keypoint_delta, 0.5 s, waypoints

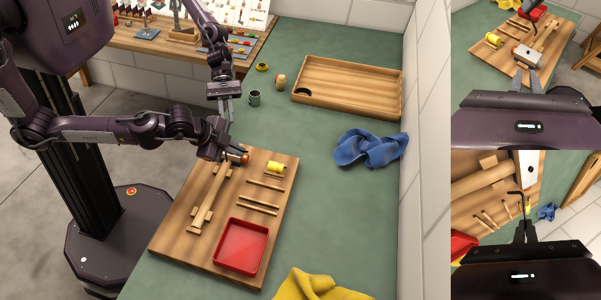R 30 677 660, 70 68 21, 27 -53 80, 4. L -3 716 838, 11 57 -81, -99 0 -14, 16. Base. Camera 825, -1 71 70, 100 1 0

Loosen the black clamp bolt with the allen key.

R467526524529467494535460465 L500500500 B500500500
